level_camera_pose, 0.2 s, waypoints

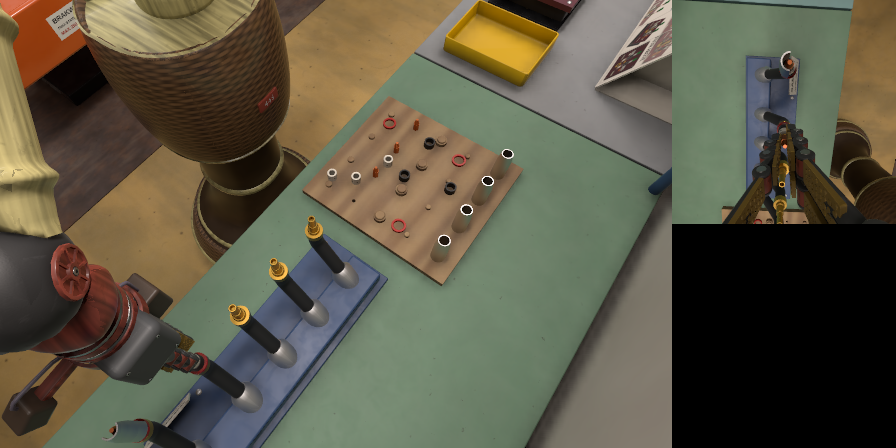R -209 512 81, 0 100 0, -84 0 54, 7. Camera 711, -4 90 44, 100 5 0
R448628270500600500416500554007

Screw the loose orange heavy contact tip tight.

R448628270500600501422499562000
